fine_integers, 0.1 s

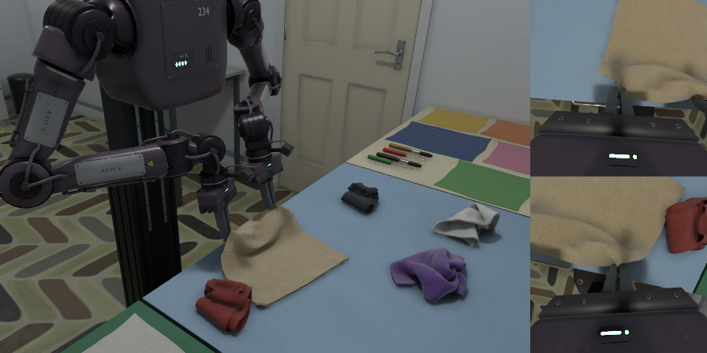R 264 -51 847, 22 1 -97, 32 -95 6, 4. L 272 116 854, 28 -1 -96, 0 -100 1, 4. Base. Camera 852 -689 1425, -53 72 -45, 80 60 2
26444,-5063,84695,30524,5058,3484,416,27222,11618,85368,31025,-46,4514,387,0,0,0

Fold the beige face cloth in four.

27692,-5373,86524,30593,3532,4538,0,28286,11594,86697,30946,-54,5173,0,-9,18,-1
